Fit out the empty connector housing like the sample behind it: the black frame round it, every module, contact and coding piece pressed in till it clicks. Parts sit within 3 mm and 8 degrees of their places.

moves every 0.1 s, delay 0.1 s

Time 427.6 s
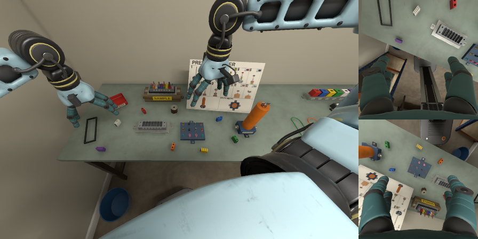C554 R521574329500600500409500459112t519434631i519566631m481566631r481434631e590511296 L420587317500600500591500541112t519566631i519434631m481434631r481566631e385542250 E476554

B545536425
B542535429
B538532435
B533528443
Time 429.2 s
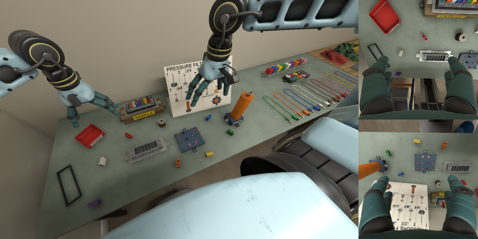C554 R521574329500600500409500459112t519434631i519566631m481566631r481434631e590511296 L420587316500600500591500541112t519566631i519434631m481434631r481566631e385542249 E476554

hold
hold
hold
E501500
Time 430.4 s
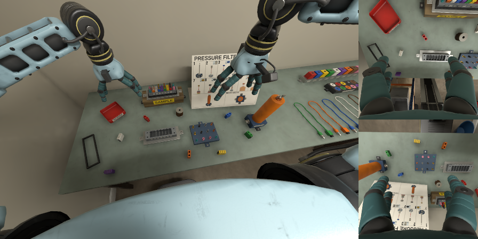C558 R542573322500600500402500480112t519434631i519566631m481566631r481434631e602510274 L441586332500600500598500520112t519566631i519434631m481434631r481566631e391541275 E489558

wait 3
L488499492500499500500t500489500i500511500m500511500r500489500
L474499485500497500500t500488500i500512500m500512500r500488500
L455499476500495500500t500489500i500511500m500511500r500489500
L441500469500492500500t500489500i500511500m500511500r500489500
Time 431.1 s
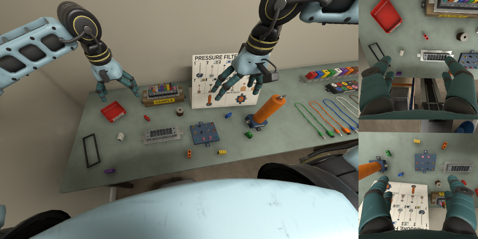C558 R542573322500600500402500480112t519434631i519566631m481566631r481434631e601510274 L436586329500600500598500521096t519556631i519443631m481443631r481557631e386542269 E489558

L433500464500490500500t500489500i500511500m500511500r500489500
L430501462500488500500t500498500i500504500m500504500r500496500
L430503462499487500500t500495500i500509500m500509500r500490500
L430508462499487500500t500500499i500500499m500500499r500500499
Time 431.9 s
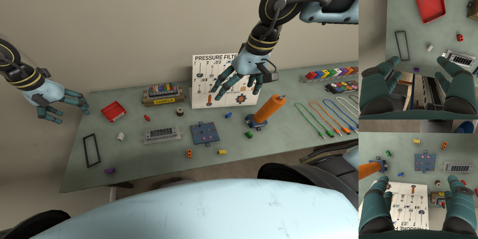C558 R542573322500600500402500480112t519434631i519566631m481566631r481434631e602510275 L395592308501600500590499544073t519545631i519456631m481456631r481544631e370548234 E489558

L465564480500495501500
L473569484
L481573488500498501500
L487574491
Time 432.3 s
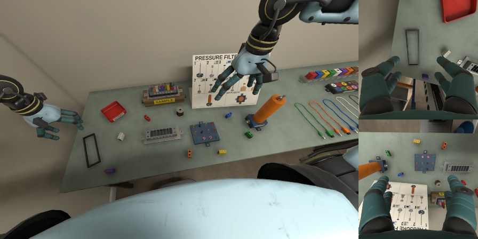C558 R542573323500600500402500480112t519434631i519566631m481566631r481434631e602510275 L383613302501600500587500549072t519544631i519456631m481456631r481544631e369552227 E489558

L492569494
L496560496e500507511
L498547497
L500533498
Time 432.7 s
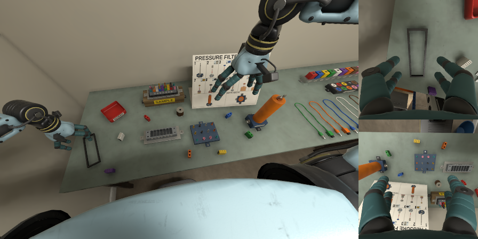C558 R542573322500600500402500480112t519434631i519566631m481566631r481434631e602510275 L380635300500600499587500550072t519544631i519456631m481456631r481544631e369555229 E489558

L501519499
L501509499
hold
hold
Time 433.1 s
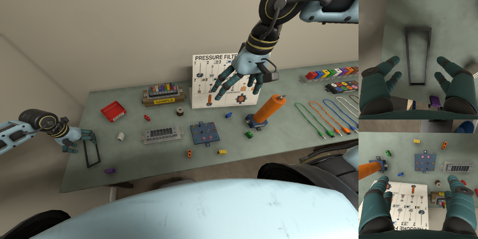C558 R542573322500600500402500480112t519434631i519566631m481566631r481434631e602510275 L380641300500600500587500550072t519544631i519456631m481456631r481544631e369555231 E489558

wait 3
L501499499
hold
hold
L501506497
L501513495
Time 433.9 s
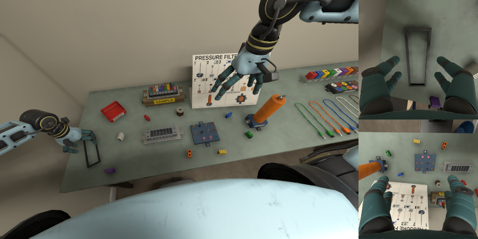C558 R542573322500600500402500480112t519434631i519566631m481566631r481434631e602510275 L380642300500600500587500550072t519544631i519456631m481456631r481544631e369555231 E489558

L501519495
L501520496
L500518498
L500516499
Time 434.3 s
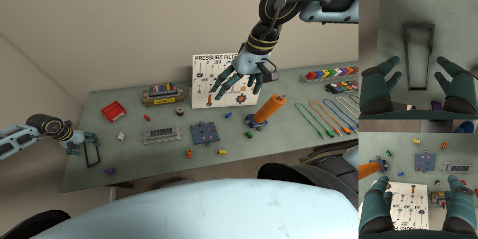C558 R542573322500600500402500480112t519434631i519566631m481566631r481434631e602510275 L380648299500600500587500550072t519544631i519456631m481456631r481544631e370557232 E489558

L501511499
L501508499t500494500i500506500m500506500r500494500
Lt500488500i500512500m500512500r500488500
Lt500488500i500512500m500512500r500488500
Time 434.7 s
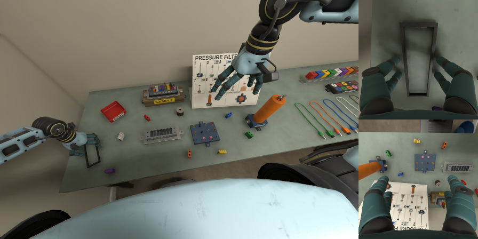C558 R542573322500600500402500480112t519434631i519566631m481566631r481434631e602510275 L380651299500600500587500550063t519539631i519460631m481460631r481540631e370558233 E489558

Lt500497500i500505500m500504500r500496500
Lt500495499i500509499m500509499r500492499
Lt500494499i500511499m500510499r500490499
Li500510499
Lr500491499
hold
L500496499
L500490499
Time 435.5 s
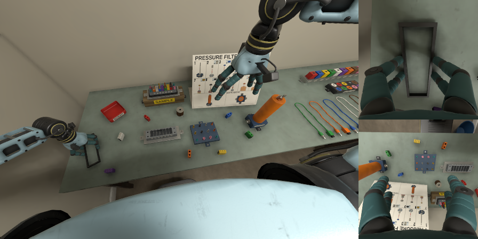C558 R542573323500600500402500480112t519434631i519566631m481566631r481434631e602510275 L380651299500600500587500550055t519535631i519464631m481464631r481535631e370558234 E489558

L501479500500501500500
L504469500500502500500
L517463504500510500500
L532462508500518500500
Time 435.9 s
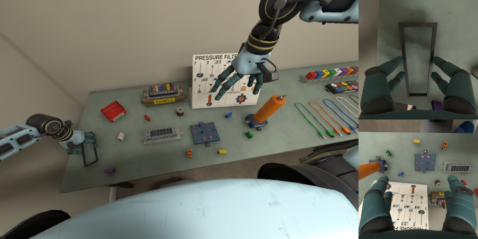C558 R542573322500600500402500480112t519434631i519566631m481566631r481434631e602510275 L382643299500600500588500547055t519535631i519464631m481464631r481535631e370556231 E489558

L546471511500526500500
L555482514500531500500
L559492514500534500500
L562496514500535499500
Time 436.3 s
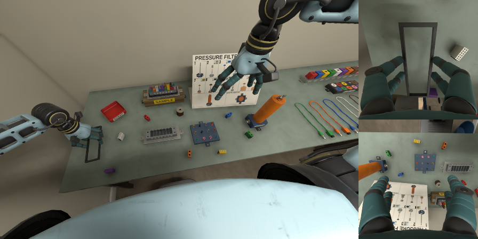C558 R542573323500600500402500480112t519434631i519566631m481566631r481434631e602509275 L395636303499600500598500522055t519535631i519464631m481464631r481535631e370556234 E489558

L562499512500535499500
L562499512500535499500e513504541
L562499512500535500500e517502545
L562499511500535500500
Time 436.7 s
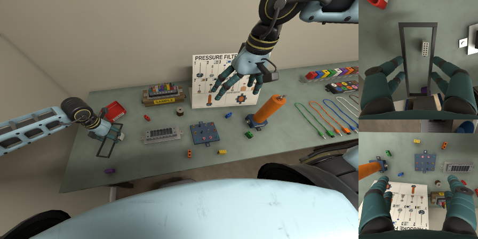C558 R542573322500600500402500480112t519434631i519566631m481566631r481434631e602510275 L415636308500600500599500483055t519535631i519464631m481464631r481535631e373558246 E489558

L561499511500534500500
L561500510500534499500
L561500510500535499500
L560499509500535499500
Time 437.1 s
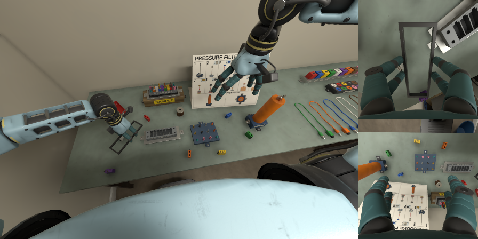C558 R542573322500600500402500480112t519434631i519566631m481566631r481434631e602510275 L434636311499600499585500447055t519535631i519464631m481464631r481535631e379559260 E489558

L560499509501535499500
L559499508501535499500
L559499508501535499500
L557499508500534499500
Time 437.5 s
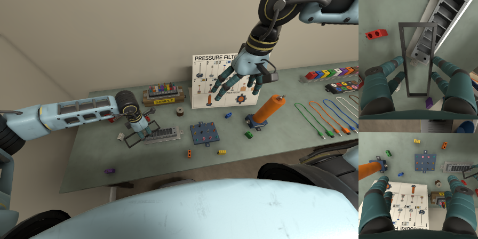C558 R542573322500600500402500480112t519434631i519566631m481566631r481434631e602510275 L456636315500600500553500415055t519535631i519464631m481464631r481535631e393561276 E489558

L552499507500531499500
L545499505500527500500
L533501504501520500500
L522503502501514500500
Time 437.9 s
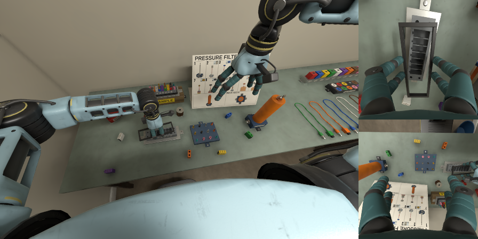C558 R542573322500600500402500480112t519434631i519566631m481566631r481434631e601510274 L470636317500600499527499404055t519535631i519464631m481464631r481535631e403562283 E489558

hold
L505501499
L501500499
hold
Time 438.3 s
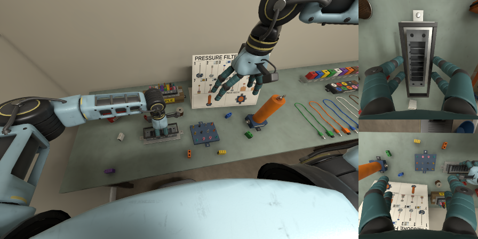C558 R542573322500600500402500480112t519434631i519566631m481566631r481434631e601510274 L474637318499600500518500402055t519535631i519464631m481464631r481535631e408563285 E489558

L499500499500500499500
hold
hold
hold
hold
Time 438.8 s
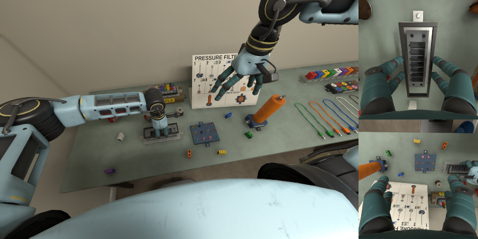C558 R542573322500600500402500480112t519434631i519566631m481566631r481434631e602510275 L474637318500600500518500402055t519535631i519464631m481464631r481535631e407563285 E489558

hold
L498499499
hold
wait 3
L500502502496501503500
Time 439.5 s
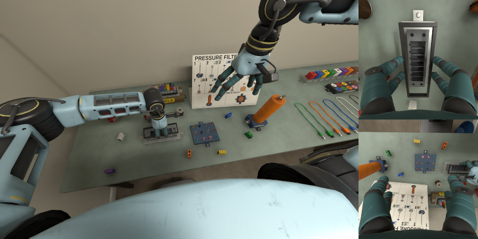C558 R542573322500600500402500480112t519434631i519566631m481566631r481434631e602510274 L474637318500600500518500402055t519535631i519464631m481464631r481535631e407563285 E489558

L501504504492501506500
L502507505490501507500
L502507503491501506500
L501507501
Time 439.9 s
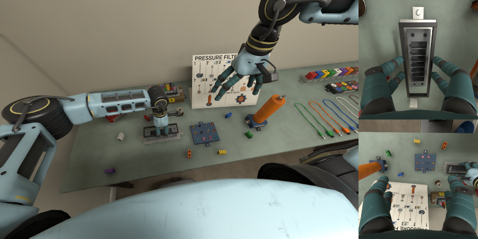C558 R542573322500600500402500480112t519434631i519566631m481566631r481434631e602510275 L474639319495600492517493402055t519535631i519464631m481464631r481535631e412564287 E489558

L500507499497500502500
L499505498
L498503498
L497502496
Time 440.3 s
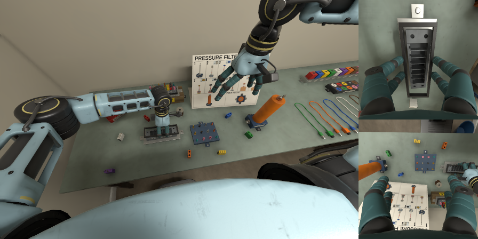C558 R542573322500600500402500480112t519434631i519566631m481566631r481434631e602510274 L474641319492599488517489402055t519535631i519464631m481464631r481535631e415565288 E489558

L496501495501500500500
L497501495504500500500
L498501496507500501500
L498503496508500500500
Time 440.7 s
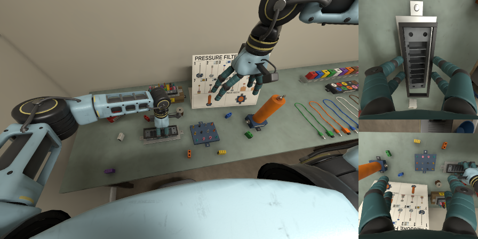C558 R542573322500600500402500480112t519434631i519566631m481566631r481434631e601510274 L473642318492599491517492402055t519535631i519464631m481464631r481535631e414565287 E489558

L498504497509500499500
L498505498507500497500
L498505498504500495500
L498505498502500495500
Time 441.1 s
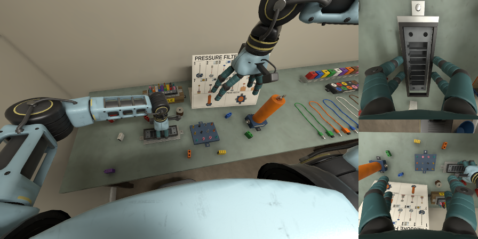C558 R542573322500600500402500480112t519434631i519566631m481566631r481434631e601510275 L473643318493600499517500401055t519535631i519464631m481464631r481535631e412565287 E489558

L498505499501500495500
L499505499
L499505499
hold
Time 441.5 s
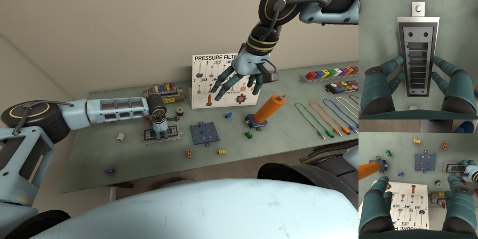C558 R542573322500600500402500480112t519434631i519566631m481566631r481434631e602510275 L473645318498600500517500401055t519535631i519464631m481464631r481535631e409566285 E489558

hold
hold
hold
L500504499
L500508499
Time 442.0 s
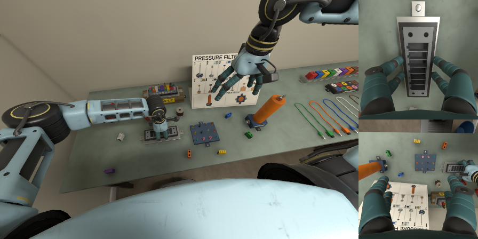C558 R542573322500600500402500480112t519434631i519566631m481566631r481434631e602510275 L473646318499600500517500401055t519535631i519464631m481464631r481535631e409566285 E489558

L499511498
L499510499
L499508499
L500505499t500496500i500507499m500507499r500493499
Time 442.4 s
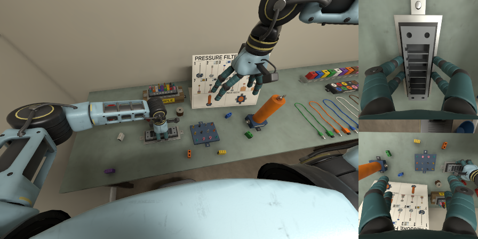C558 R542573322500600500402500480112t519434631i519566631m481566631r481434631e601510275 L473649318498600500517500401055t519535631i519464631m481464631r481535631e410568285 E489558

Lt500499500i500502500m500502500r500498500
Lt500501500i500499500m500499500r500501500
Lt500503500i500497500m500497500r500503500
L499501499t500505500i500495500m500495500r500505500
Lt500509500i500492500m500492500r500508500
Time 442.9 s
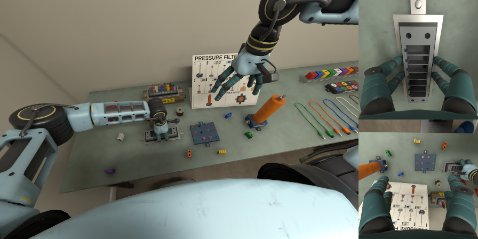C558 R542573322500600500402500480112t519434631i519566631m481566631r481434631e602510275 L473650318499600500517500401058t519537631i519462631m481463631r481537631e410569285 E489558

L499500499t500506500i500494500m500494500r500506500
hold
Lm500499500
hold
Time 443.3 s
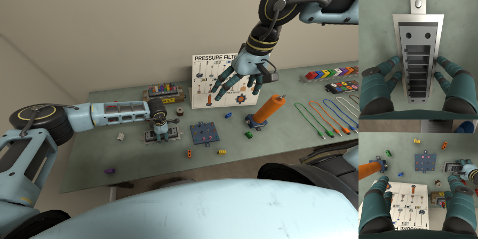C558 R542573322500600500402500480112t519434631i519566631m481566631r481434631e602510275 L473650318499600500517500401072t519544631i519456631m481456631r481544631e410569285 E489558

hold
L500486499
L498473501501499498500
L490465511502492493500
L479466522503483488500t500494500i500506500m500506500r500494500
L470475533505474483500t500488500i500512500m500512500r500488500
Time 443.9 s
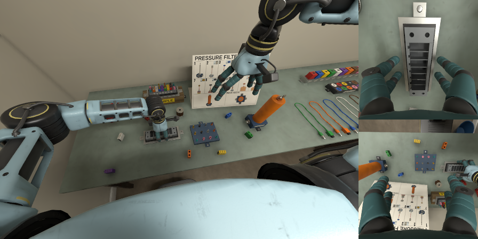C558 R542573322500600500402500480112t519434631i519566631m481566631r481434631e601510274 L472642320502600501521501402072t519544631i519456631m481456631r481544631e405565283 E489558

L463484540508469480500t500497500i500503500m500502500r500498500
L461492542510466479500t500489499i500517498m500516498r500483498
L460495542512466480500t500496500i500505500m500505500r500495500e467504472
L463497537513469482500t500487498i500518497m500519497r500481497e473504475
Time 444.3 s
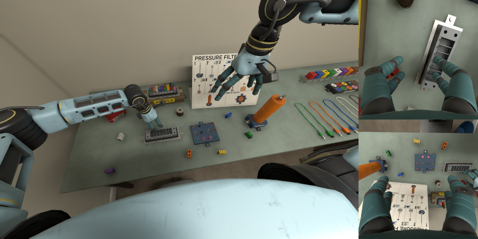C558 R542573322500600500402500480112t519434631i519566631m481566631r481434631e602510274 L462637333521597513553500415050t519533631i519467631m481467631r481532631e393565275 E489558

L468497532513473485500t500501500i500498500m500499500r500502500
L475498524511479489500
L482498517508484493500t500505501i500493501
L489499510505491496500r500504501
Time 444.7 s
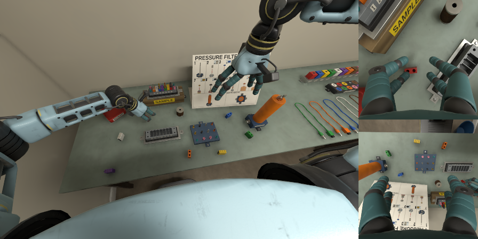C558 R542573322500600500402500480112t519434631i519566631m481566631r481434631e602510274 L453636343529590531573500432043t519530630i519471630m481472630r481528630e388566270 E489558

L495499504503495498500
L498500501
hold
hold
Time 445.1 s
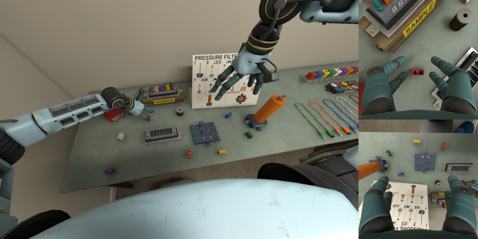C558 R542573322500600500402500480112t519434631i519566631m481566631r481434631e602510274 L450636346530588538579500439048t519532631i519468631m481469631r481532631e387567268 E489558

hold
L500499499
hold
L501499499
L501499499
hold
L500499499
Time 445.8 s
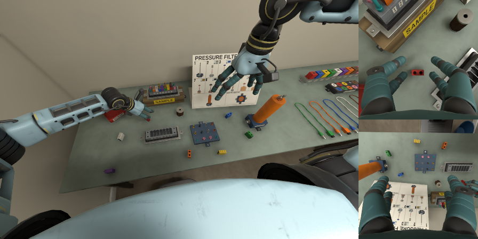C558 R542573322500600500402500480112t519434631i519566631m481566631r481434631e602510274 L450636346530588538579500439048t519532631i519468631m481469631r481532631e387567268 E489558

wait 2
L499505499
L499511500
L499516500
L499518500
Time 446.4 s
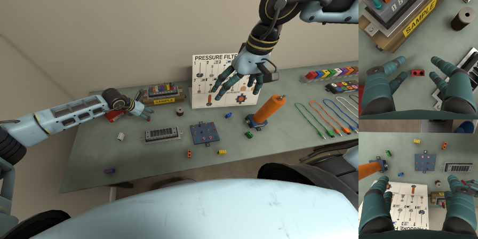C558 R542573322500600500402500480112t519434631i519566631m481566631r481434631e602510275 L450638346530588538579500439048t519532631i519468631m481469631r481532631e387567268 E489558

L499517499
L500514499
L500509498
L500506499t500494500i500506500m500504500r500495500
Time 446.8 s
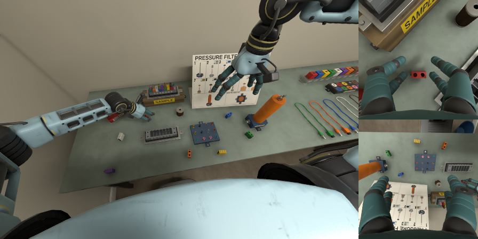C558 R542573322500600500402500480112t519434631i519566631m481566631r481434631e602510274 L450643346530588538579500438048t519532631i519468631m481469631r481532631e389570269 E489558

Lt500490500i500510500
L500501499t500495500i500505500m500504500r500495500
Lt500495500i500505500m500504500r500495500
Lt500497500i500503500m500504500r500494500
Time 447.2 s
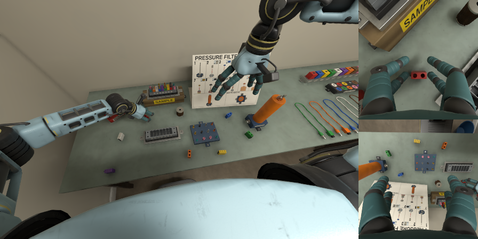C558 R542573322500600500402500480112t519434631i519566631m481566631r481434631e602510274 L450644346530588538579500439031t519523631i519476631m481474631r481525631e389570269 E489558

Lm500504500
Lt500499500i500501500m500501500r500499500
Lt500496498i500507498m500507498r500492497
Lt500491497i500515496m500516496r500484495
Lt500487496i500520493m500521493r500478492
L500497499t500491497i500514494r500480493
